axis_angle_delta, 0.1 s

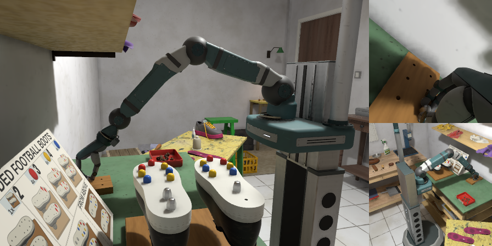R 751 -63 38, 0 0 -100, 99 -11 0, 8, tips 15 36 124, 24 60 125, 6 57 125. Base. Camera 638 882 409, -24 -95 -19, -97 24 1

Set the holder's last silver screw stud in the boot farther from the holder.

position: 0.0 0.0 0.6; rotation: 0.76 -0.30 0.57 0.2; gripper: 0.0; thumb: 0.1 0.9 -0.3; index: -0.1 -0.5 -0.2; middle: 0.0 -0.4 -0.1
base: 0.0 0.0 0.0
